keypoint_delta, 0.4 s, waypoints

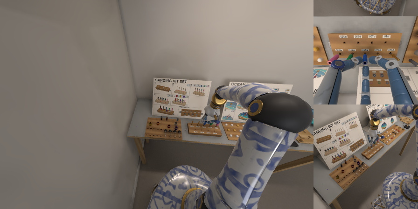R 344 602 421, -1 100 -1, -82 0 58, 19, tips 0 -17 146, 15 9 146, -15 9 146. Base. Camera 1541, 0 72 69, 100 0 0

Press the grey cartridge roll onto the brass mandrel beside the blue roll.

R446481517504499498497499503t500499500i500500500m499500500 B500500500
